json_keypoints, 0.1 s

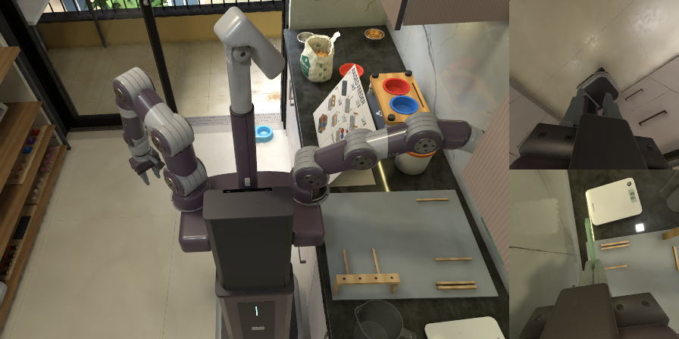R -130 -723 238, -47 -1 -88, 0 100 -1, 5. L 240 365 111, 1 0 -100, 64 -77 0, 36. Base. Camera -708 -26 1260, 64 1 -77, -4 -100 -4
{"right": {"points": [-73.5, -722.1, 344.0, -130.3, -735.4, 238.4, -130.3, -710.2, 238.3]}, "left": {"points": [239.6, 365.1, 230.7, 258.3, 343.4, 110.8, 222.3, 386.9, 110.6]}, "base": [0.0, 0.0, 0.000]}

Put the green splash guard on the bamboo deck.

{"right": {"points": [-73.2, -722.1, 344.3, -130.1, -733.0, 238.7, -130.2, -712.6, 238.6]}, "left": {"points": [239.6, 365.3, 230.6, 258.3, 343.5, 110.7, 222.3, 387.0, 110.5]}, "base": [49.2, 0.0, 0.000]}
